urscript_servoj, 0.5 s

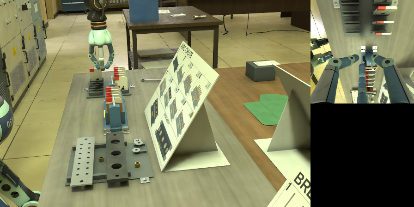R joints -20 20 110 -5 43 54, 418 153 147, 1 -1 -100, 86 -52 1, 19, tips 0 -18 146, 15 9 146, -15 9 146. Torso joints 283. Base. Camera 448 -1238 530, 12 92 -37, 99 -14 -3
servoj([-0.3508, 0.3485, 1.9231, -0.0816, 0.7469, 0.9491])
rq_move(221)
set_thumb([0.000, -0.018, 0.146])
set_index([0.015, 0.009, 0.146])
set_middle([-0.015, 0.009, 0.146])
set_torso([0.283])
set_base([0.000, 0.000, 0.0000])

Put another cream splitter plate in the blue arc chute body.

servoj([-0.6173, 0.4433, 1.7825, -0.1132, 0.8060, 1.2241])
rq_move(220)
set_middle([-0.015, 0.009, 0.147])
